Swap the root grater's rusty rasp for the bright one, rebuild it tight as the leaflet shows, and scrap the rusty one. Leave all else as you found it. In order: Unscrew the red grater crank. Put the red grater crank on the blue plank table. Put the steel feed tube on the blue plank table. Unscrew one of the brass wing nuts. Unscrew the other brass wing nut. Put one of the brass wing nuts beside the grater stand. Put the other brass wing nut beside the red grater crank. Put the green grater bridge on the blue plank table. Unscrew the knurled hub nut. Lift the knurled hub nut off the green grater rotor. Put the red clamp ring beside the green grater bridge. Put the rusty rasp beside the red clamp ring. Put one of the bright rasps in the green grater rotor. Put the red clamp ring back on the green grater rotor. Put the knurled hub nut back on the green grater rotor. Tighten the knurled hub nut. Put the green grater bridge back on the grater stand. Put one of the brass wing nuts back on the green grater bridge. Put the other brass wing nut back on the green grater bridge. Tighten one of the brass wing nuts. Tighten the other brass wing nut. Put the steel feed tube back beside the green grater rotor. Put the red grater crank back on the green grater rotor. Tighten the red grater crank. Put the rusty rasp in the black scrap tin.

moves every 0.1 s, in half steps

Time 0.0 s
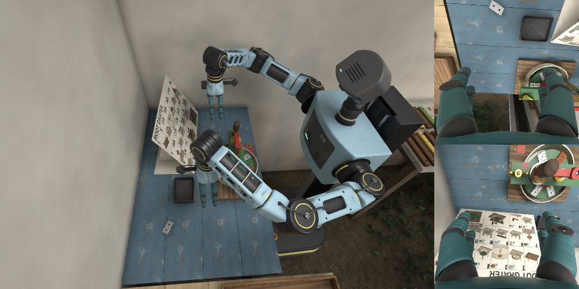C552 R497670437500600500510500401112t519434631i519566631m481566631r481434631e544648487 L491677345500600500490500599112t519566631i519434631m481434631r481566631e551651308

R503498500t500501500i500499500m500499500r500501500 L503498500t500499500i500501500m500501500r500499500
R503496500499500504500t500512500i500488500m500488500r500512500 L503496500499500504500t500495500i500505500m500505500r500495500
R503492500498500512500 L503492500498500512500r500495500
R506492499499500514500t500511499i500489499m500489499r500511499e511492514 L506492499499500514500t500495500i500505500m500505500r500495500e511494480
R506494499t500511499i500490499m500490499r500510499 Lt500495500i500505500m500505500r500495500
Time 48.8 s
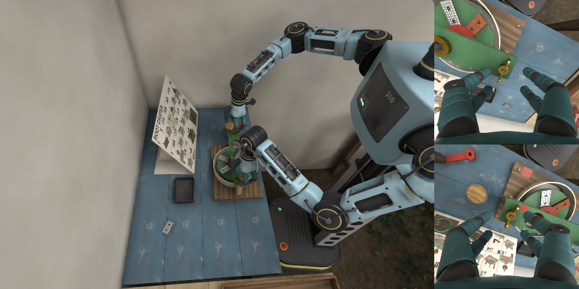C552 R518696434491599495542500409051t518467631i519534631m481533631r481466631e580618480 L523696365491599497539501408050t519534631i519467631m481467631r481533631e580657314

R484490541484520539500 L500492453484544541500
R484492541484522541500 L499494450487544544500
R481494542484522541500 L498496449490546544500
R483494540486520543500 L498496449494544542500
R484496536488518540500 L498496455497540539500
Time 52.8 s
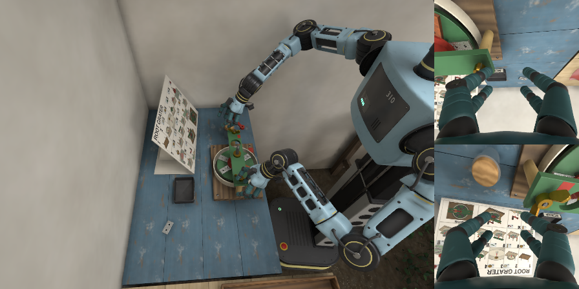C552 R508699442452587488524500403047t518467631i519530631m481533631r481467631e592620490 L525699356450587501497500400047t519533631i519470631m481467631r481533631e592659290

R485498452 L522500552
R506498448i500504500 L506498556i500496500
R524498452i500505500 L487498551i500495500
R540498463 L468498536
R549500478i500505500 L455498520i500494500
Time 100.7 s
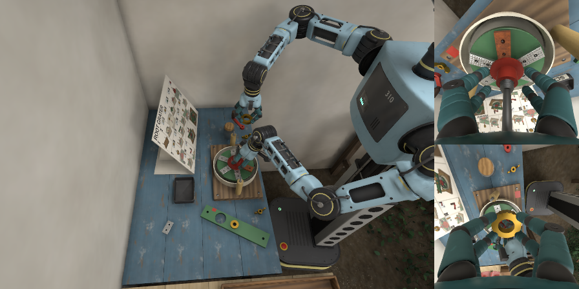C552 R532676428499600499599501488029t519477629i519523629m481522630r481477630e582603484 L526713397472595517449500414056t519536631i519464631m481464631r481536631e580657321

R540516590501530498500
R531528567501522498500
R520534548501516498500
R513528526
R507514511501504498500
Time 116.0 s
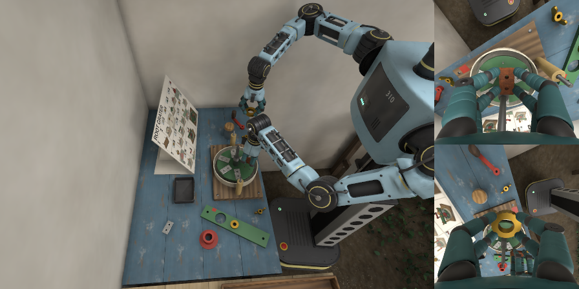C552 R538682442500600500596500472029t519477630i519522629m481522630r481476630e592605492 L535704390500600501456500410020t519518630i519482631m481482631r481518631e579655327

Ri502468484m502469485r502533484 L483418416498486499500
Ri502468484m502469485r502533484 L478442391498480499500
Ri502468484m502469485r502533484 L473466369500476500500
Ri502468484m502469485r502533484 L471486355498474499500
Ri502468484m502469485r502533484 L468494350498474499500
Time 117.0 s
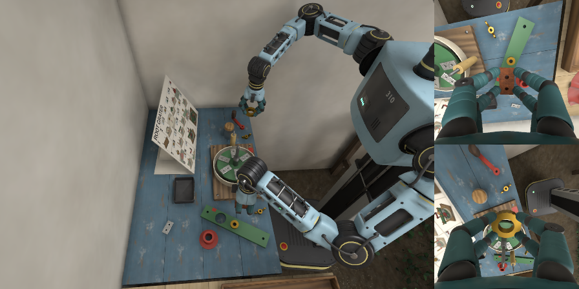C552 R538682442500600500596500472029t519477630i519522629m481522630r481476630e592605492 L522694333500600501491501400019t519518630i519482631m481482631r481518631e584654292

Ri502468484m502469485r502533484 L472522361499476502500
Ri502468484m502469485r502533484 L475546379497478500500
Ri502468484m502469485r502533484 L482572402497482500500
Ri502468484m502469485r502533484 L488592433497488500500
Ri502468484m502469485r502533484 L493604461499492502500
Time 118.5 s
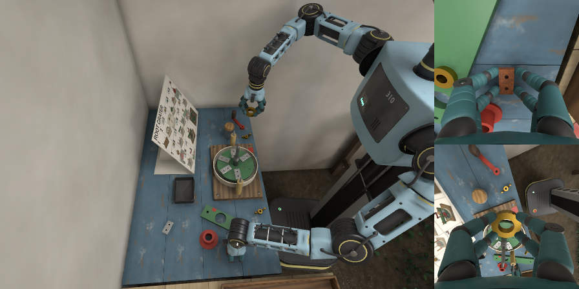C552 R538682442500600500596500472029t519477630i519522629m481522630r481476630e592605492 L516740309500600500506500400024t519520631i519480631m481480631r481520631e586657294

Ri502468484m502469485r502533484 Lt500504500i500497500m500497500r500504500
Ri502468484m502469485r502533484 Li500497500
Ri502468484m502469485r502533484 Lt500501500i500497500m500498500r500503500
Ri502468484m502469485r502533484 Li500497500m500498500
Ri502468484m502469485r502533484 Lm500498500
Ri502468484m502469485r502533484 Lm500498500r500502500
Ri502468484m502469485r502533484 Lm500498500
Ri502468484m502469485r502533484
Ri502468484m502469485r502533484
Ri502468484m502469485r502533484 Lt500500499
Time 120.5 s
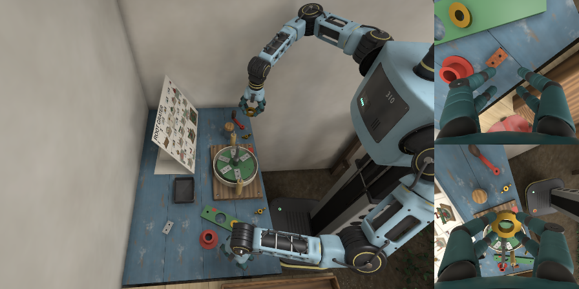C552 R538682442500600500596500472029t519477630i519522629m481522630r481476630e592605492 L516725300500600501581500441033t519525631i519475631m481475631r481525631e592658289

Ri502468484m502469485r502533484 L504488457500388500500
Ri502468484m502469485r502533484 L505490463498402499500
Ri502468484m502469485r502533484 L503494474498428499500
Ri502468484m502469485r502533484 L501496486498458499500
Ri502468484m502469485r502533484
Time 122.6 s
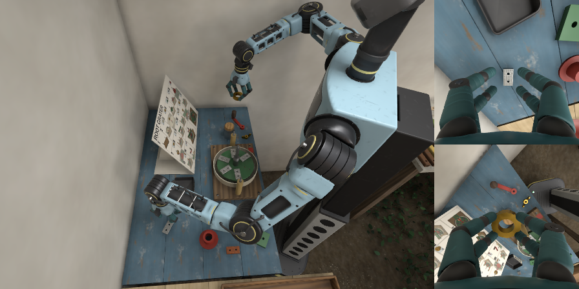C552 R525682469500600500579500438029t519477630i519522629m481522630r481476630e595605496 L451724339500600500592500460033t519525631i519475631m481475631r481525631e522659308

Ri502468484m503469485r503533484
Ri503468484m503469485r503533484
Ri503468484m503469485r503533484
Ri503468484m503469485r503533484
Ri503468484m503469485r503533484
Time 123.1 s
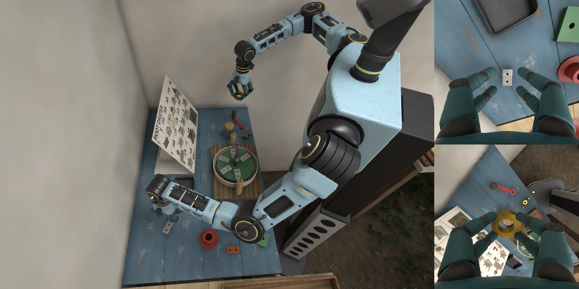C552 R526682469500600500579500438029t519477630i519522629m481522630r481476630e595605496 L452724339500600500592500460033t519525631i519475631m481475631r481525631e522659308

Ri503468484m503469485r503533484
Ri503468484m503469485r503533484
Ri503468484m503469485r503533484
Ri503468484m503469485r503533484
Ri503468484m503469485r503533484
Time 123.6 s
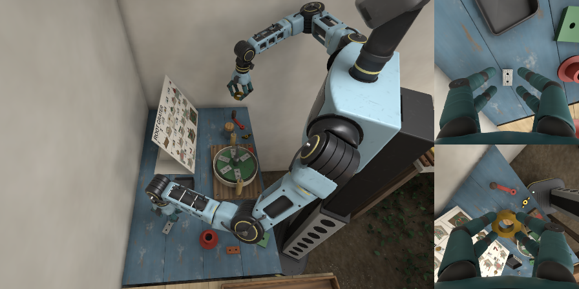C552 R527682469500600500579500438029t519477630i519522629m481522630r481476630e595605496 L452724339500600500592500460033t519525631i519475631m481475631r481525631e522659308

Ri503468484m503469485r503533484
Ri503468484m503469485r503533484 L501500498
Ri503468484m503469485r503533484 L499514489
Ri503468484m503469485r503533484 L496532476
Ri503468484m503469485r503533484 L492546465
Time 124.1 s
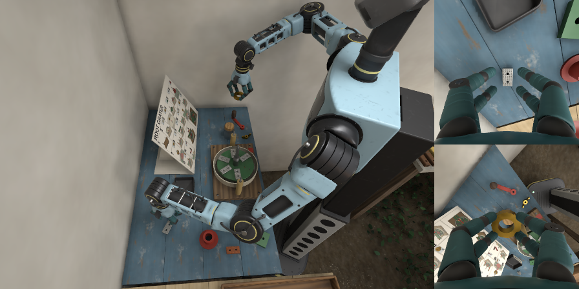C552 R526682469500600500579500438029t519477630i519522629m481522630r481476630e595605496 L451727337500600500592500460033t519525631i519475631m481475631r481525631e521659308

Ri503468484m503469485r503533484 L491550464
Ri503468484m503469485r503533484 L493538471
Ri503468484m503469485r503533484
Ri503468484m503469485r503533484
Ri503468484m503469485r503533484
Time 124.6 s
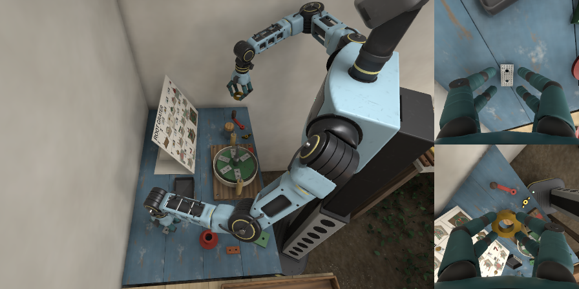C552 R526682469500600500579500438029t519477630i519522629m481522630r481476630e595605496 L450733332500600500592500460033t519525631i519475631m481475631r481525631e520658309

Ri503468484m503469485r503533484
Ri503468484m503469485r503533484 L501500498
Ri503468484m503469485r503533484 L501514498
Ri503468484m503469485r503533484 L501530498
Ri503468484m503469485r503533484 L503538497
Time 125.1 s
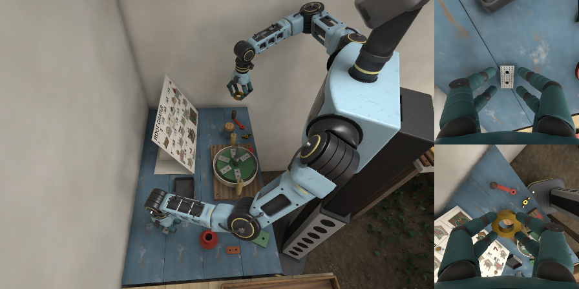C552 R526682469500600500579500438029t519477630i519522629m481522630r481476630e595605496 L450737332500600500592500460033t519525631i519475631m481475631r481525631e520658310

Ri503468484m503469485r503533484 L504534498
Ri503468484m503469485r503533484 L504522498499498502500
Ri503468484m503469485r503533484
Ri503468484m503469485r503533484
Ri503468484m503469485r503533484 Lt500497500i500503500m500503500r500497500
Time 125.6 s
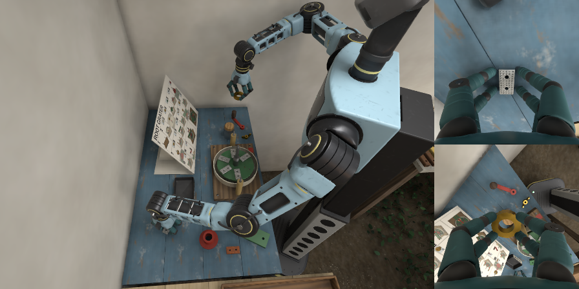C552 R526682469500600500579500438029t519477630i519522629m481522630r481476630e595605496 L450740332500600500592500461033t519525631i519475631m481475631r481525631e519658312

Ri503468484m503469485r503533484 Lt500496500m500504500r500496500
Ri503468484m503469485r503533484 Lt500491498i500515496m500515496r500485496
Ri503468484m503469485r503533484 Lt500483494i500526490m500526490r500474490
Ri503468484m503469485r503533484 Lt500480492i500530486m500530486r500470486
Ri503468484m503469485r503533484 Li500527487
Ri503468484m503469485r503533484 Lm500527487
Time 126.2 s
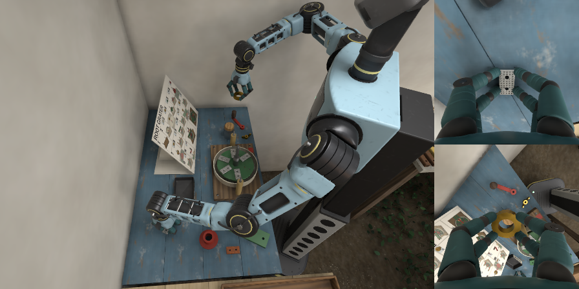C552 R526682469500600500579500438029t519477630i519522629m481522630r481476630e595605496 L450740332500600500592500461020t519519629i519483630m481482630r481518630e519658312

Ri503468484m503469485r503533484
Ri503468484m503469485r503533484
Ri503468484m503469485r503533484
Ri503468484m503469485r503533484
Ri503468484m503469485r503533484 L505476504500508500500
Ri503468484m503469485r503533484 L510450510500520500500
Ri503468484m503469485r503533484 L522436531500550500500
Ri503468484m503469485r503533484 L537444553500582500500
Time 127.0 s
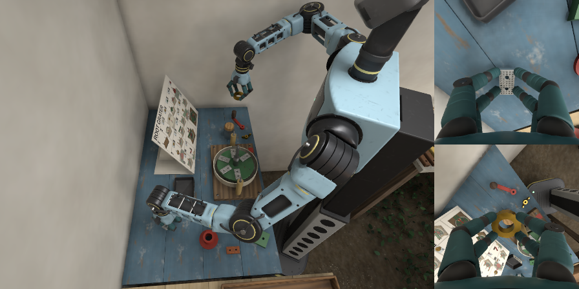C552 R526682469500600500579500438029t519477630i519522629m481522630r481476630e595605496 L452733335499600500584501446020t519518629i519483630m481482630r481518630e521659309

Ri503468484m503469485r503533484 L549458573500612500500
Ri503468484m503469485r503533484 L554470586500628500500
Ri503468484m503469485r503533484 L556478590498636499500
Ri503468484m503469485r503533484 L555480591498640499500
Ri503468484m503469485r503533484 L558480591500642497500
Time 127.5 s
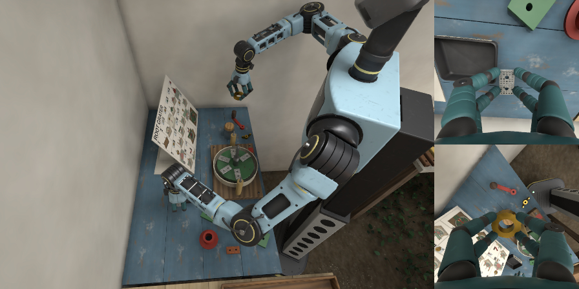C552 R526682469500600500579500438029t519477630i519522629m481522630r481476630e595605496 L462727354498600499504499400020t519518629i519483630m481482630r481518630e522659306

Ri503468484m503469485r503533484 L558480591500640497500
Ri503468484m503469485r503533484 L554482583501630498500
Ri503468484m503469485r503533484 L547484572501614498500
Ri503468484m503469485r503533484 L532488549501578498500
Ri503468484m503469485r503533484
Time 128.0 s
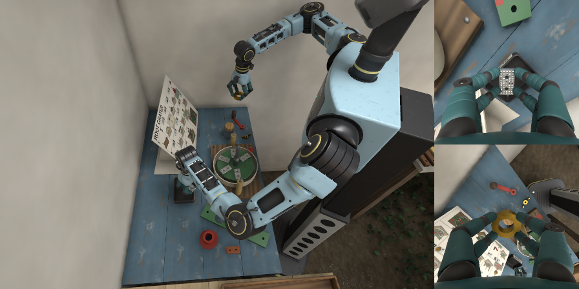C552 R526682469500600500579500438029t519477630i519522629m481522630r481476630e595605496 L472724369499600500428500430020t519518629i519483630m481482630r481518630e519657308

Ri503468484m503469485r503533484
Ri503468484m503469485r503533484
Ri503468484m503470485r503533484
Ri503468484m503470485r503533484
Ri503468484m503469485r503533484 B495498507
Ri503468484m503469485r503533484 B485493521
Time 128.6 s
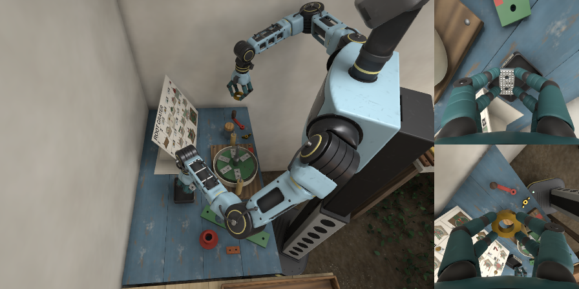C552 R526682469500600500579500439029t519477630i519522629m481522630r481476630e595605496 L473724369500600501427500431020t519518629i519483630m481482630r481518630e519657308

Ri503468484m503469485r503533484 B472487538
Ri503468484m503470485r503533484 B462481552
Rt499518493i503468484m503470485r503533484 L513494497500502503500 B454477563
Ri503468484m503469485r503533484 B450474570
Ri503468484m503469485r503533484 B449474572
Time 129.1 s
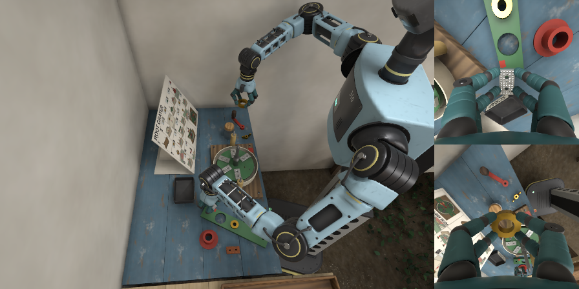C552 R531682454500600500589500455029t519477630i519522629m481522630r481477630e593605494 L498723346499600501441500419020t519518629i519483630m481482630r481518630e554657295

Ri503468484m503469485r503533484 B452475567
Ri503468484m503469485r503533484 B458479558
Ri503468484m503469485r503533484 B467484546
Ri503468484m503469485r503533484 B479490530
Ri503468484m503469485r503533484
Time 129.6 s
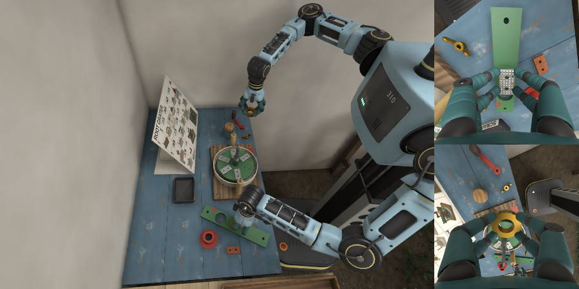C552 R538682441500600500596500473029t519477629i519522629m481522630r481477630e590606491 L526723329499600500457499410020t519518629i519483630m481482630r481518630e590657289

Ri503468484m503469485r503533484
Ri503468484m503469485r503533484
Rt499518494i503468484m503469485r503533484
Ri503468484m503469485r503533484
Ri503468484m503469485r503533484
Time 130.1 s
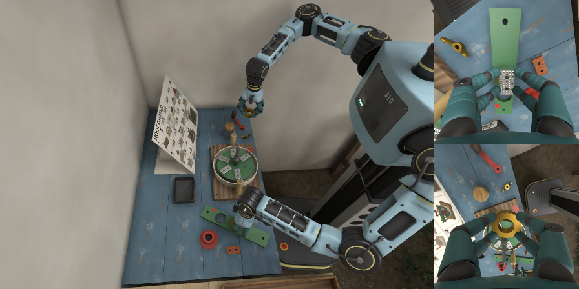C552 R537682441500600500596500473029t519477630i519522629m481522630r481477630e591605492 L525724328499600500458500409020t519518629i519483630m481482630r481518630e591657289

Ri503468484m503469485r503533484
Ri503468484m503469485r503533484
Ri503468484m503469485r503533484
Ri503468484m503469485r503533484
Ri503468484m503469485r503533484
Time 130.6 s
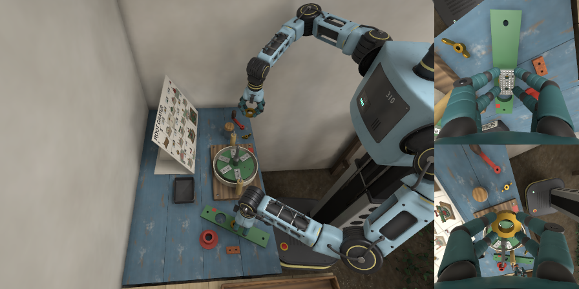C552 R537682441500600500596500473029t519477630i519522629m481522630r481477630e591605492 L525724328499600500458500409020t519518629i519483630m481482630r481518630e591657289

Ri503468484m503469485r503533484 Lt500483494m500527486r500472486
Ri503468484m503469485r503533484
Ri503468484m503469485r503533484 L503482500
Ri503468484m503469485r503533484 L502456501
Ri503468484m503469485r503533484 L502428504
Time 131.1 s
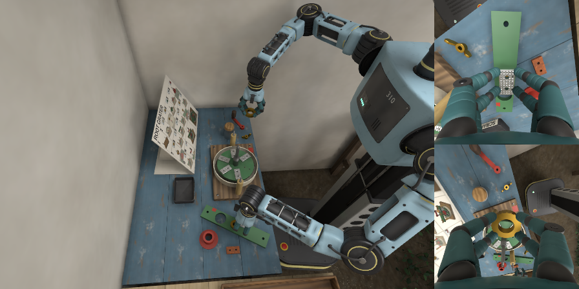C552 R537682441500600500596500473029t519477630i519522629m481522630r481477630e591605492 L525721328499600500458500409020t519518630i519483630m481482630r481518630e591656288

Ri503468484m503469485r503533484 L504410511
Ri503468484m503469485r503533484 L505404525
Ri503468484m503469485r503533484 L509404543
Ri503468484m503469485r503533484 L513416570
Ri503468484m503469485r503533484 L517432594
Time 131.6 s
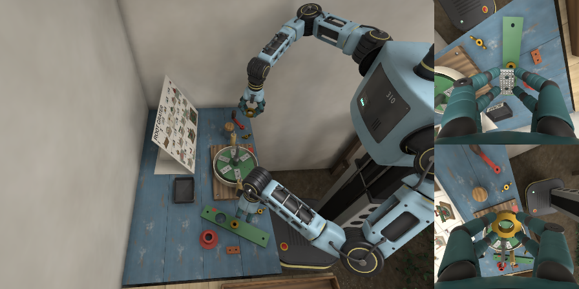C552 R537682441500600500596500473029t519477630i519522629m481522630r481477630e591605492 L526702335498600500458499409020t519518630i519483630m481482630r481518630e588654288

Ri503468484m503469485r503533484 L520456617
Ri503468484m503469485r503533484 L523476633
Ri503468484m503469485r503533484 L524490641
Ri503468484m503469485r503533484 L526496645
Ri503468484m503469485r503533484 L526502642
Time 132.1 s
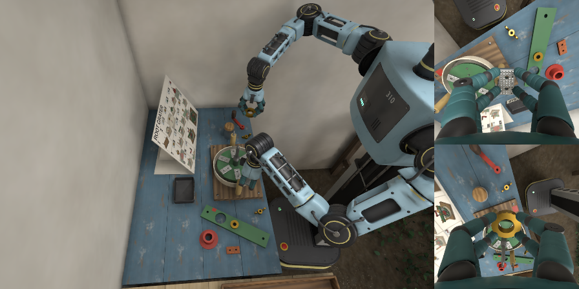C552 R537682441500600500596500473029t519477630i519522629m481522630r481477630e591605492 L531696363499600500458499409020t519518630i519483630m481482630r481518630e581656306

Ri503468484m503469485r503533484 L525508637
Ri503468484m503469485r503533484 L524526623503502500500
Ri503468484m503469485r503533484 L519546606
Ri503468484m503469485r503533484 L517570581
Ri503468484m503469485r503533484 L511586556
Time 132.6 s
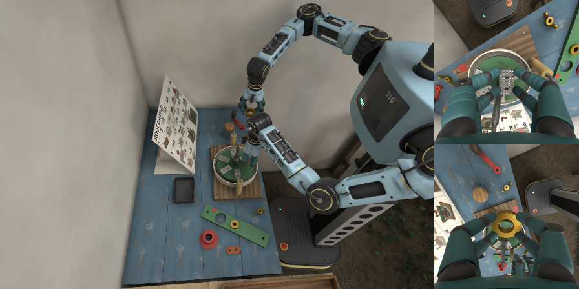C552 R537682441500600500596500473029t519477630i519522629m481522630r481477630e591605492 L535703390500600500457500410020t519518630i519483630m481482630r481518630e579655326

Ri503468484m503469485r503533484 L509592530
Ri503468484m503469485r503533484 L504590514
Ri503468484m503469485r503533484 L503568503
Ri503468484m503469485r503533484 L503540497
Ri503468484m503469485r503533484
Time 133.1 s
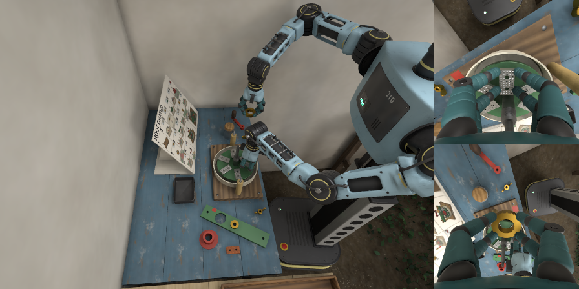C552 R537682441500600500596500473029t519477630i519522629m481522630r481477630e591605492 L536720394500600500457500410020t519518630i519483630m481482630r481518630e581655332

Ri503468484m503469485r503533484
Ri503468484m503469485r503533484
Ri503468484m503469485r503533484
Ri503468484m503469485r503533484
Ri503468484m503469485r503533484
Ri503468484m503469485r503533484 L503498497
Ri503468484m503469485r503533484
Ri503468484m503469485r503533484
Ri503468484m503469485r503533484
Ri503468484m503469485r503533484
Ri503468484m503469485r503533484
Ri503468484m503469485r503533484
Ri503468484m503469485r503533484 L501500496500498500500
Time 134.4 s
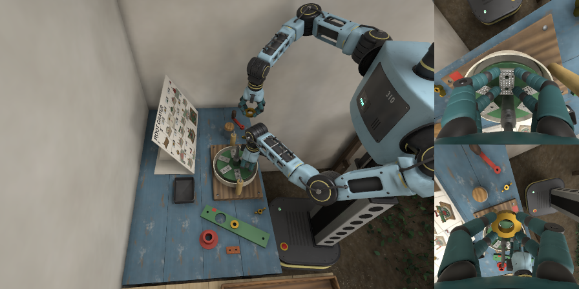C552 R537682441500600500596500473029t519477630i519522629m481522630r481477630e591605492 L536721394499600501457500410020t519518630i519483630m481482630r481518630e581656332

Ri503468484m503469485r503533484 L502500494
Ri503468484m503469485r503533484 L502504494
Ri503468484m503469485r503533484 L503508497
Ri503468484m503469485r503533484 L503512497
Ri503468484m503469485r503533484 L501512498
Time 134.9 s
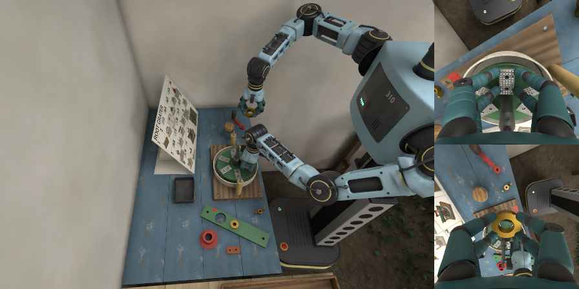C552 R537682441500600500596500473029t519477630i519522629m481522630r481477630e591605492 L536722393499600500458500409020t519518630i519483630m481482630r481518630e582656332

Ri503468484m503469485r503533484 L503512497
Ri503468484m503469485r503533484 L503510497
Ri503468484m503469485r503533484 L503508497
Ri503468484m503469485r503533484
Ri503468484m503469485r503533484
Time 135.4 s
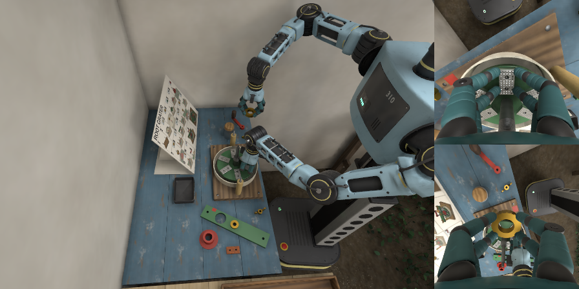C552 R537682441500600500596500473029t519477630i519522629m481522630r481477630e591605492 L536724393499600500458500409020t519518630i519483630m481482630r481518630e582656333

Ri503468484m503469485r503533484
Ri503468484m503469485r503533484
Ri503468484m503469485r503533484 Lt500488496i500519492m500520492r500479491
Ri503468484m503469485r503533484 Lt500496499i500506498m500506498r500494498
Ri503468484m503469485r503533484 Lt500501500i500499500m500499500r500501500
Ri503468484m503469485r503533484 Lt500503500i500497500m500497500r500503500
Ri503468484m503469485r503533484 Lt500503500
Ri503468484m503469485r503533484
Ri503468484m503469485r503533484 L503494497r500501500
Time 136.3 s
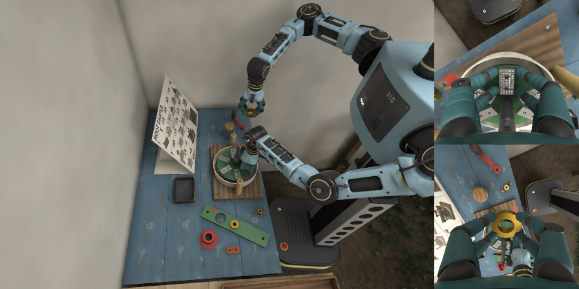C552 R537682441500600500596500473029t519477630i519522629m481522630r481477630e591605492 L536724393499600500458500409026t519521630i519479630m481479630r481521630e582656333

Ri503468484m503469485r503533484 L503468497
Ri503468484m503469485r503533484 L503440497i500499500m500499500r500501500
Ri503468484m503469485r503533484 L501416496t500502501i500498501m500498501r500502501
Ri503468484m503469485r503533484 L498406490i500497501m500497501r500503501
Ri503468484m503469485r503533484 L492400481500498500500t500502501i500497501
